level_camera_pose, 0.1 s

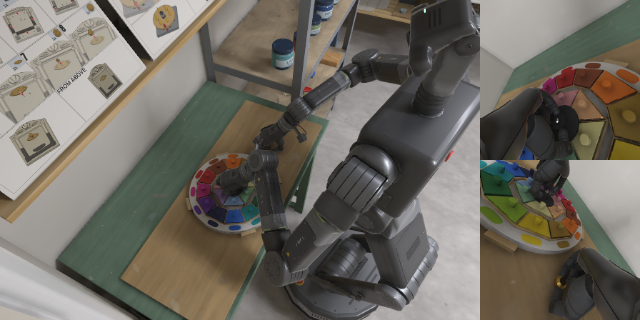R 55 1041 761, 0 100 0, -98 0 -19, 11, tips 17 28 106, 18 64 108, 6 43 74, -10 41 66, -21 39 60. L -83 1011 586, 0 100 0, 100 1 -5, 16, tips 18 -25 107, 18 -67 108, 7 -45 63, -10 -43 56, -22 -42 51. Base. Camera 1051, -5 82 57, 100 6 0
R514760440500600500402500481011t500500500i500500500m500500500r500500500l500500500 L479753396500600500600501495016t500500500i500500500m500500500r500500500l500500500 B500500500

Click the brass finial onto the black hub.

R514760440500600500402500481007t500503500i499498500r500500499 L479753396500600500600500495026t498507500i499490500m500501505r500501503l500501502
